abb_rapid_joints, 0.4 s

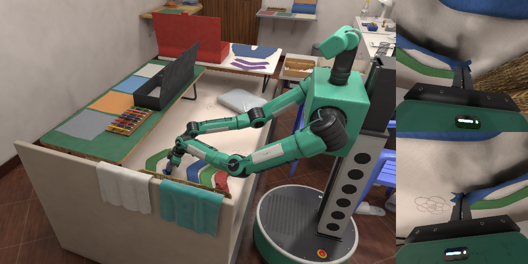R joints 49 -9 -30 37 -1 -66 47, 802 -51 56, 41 -12 -90, 29 96 1, 4. L joints 51 4 -47 45 17 -68 56, 805 140 56, 40 16 -90, -39 92 -1, 3. Torso joints 485. Base. Camera 266 1227 1150, 26 -78 -57, -95 -32 0
T_ROB_R: MoveAbsJ [48.9,-9.0,-30.1,37.3,-1.4,-66.0,47.2], vmax, fine, tool0;
T_ROB_R: g_MoveTo 3.5;
T_ROB_L: MoveAbsJ [50.7,4.3,-47.2,44.6,16.5,-67.8,55.6], vmax, fine, tool0;
T_ROB_L: g_MoveTo 3.2;
Set_torso [485.2];
Set_base [0.0,0.0,0.0];

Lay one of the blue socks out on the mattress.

T_ROB_R: MoveAbsJ [41.3,-6.3,-30.8,54.2,-2.9,-75.0,47.7], vmax, fine, tool0;
T_ROB_R: g_MoveTo 3.7;
T_ROB_L: MoveAbsJ [45.4,9.4,-47.2,60.1,15.6,-75.6,58.7], vmax, fine, tool0;
T_ROB_L: g_MoveTo 3.5;
Set_torso [486.1];
Set_base [0.0,-0.1,0.0];
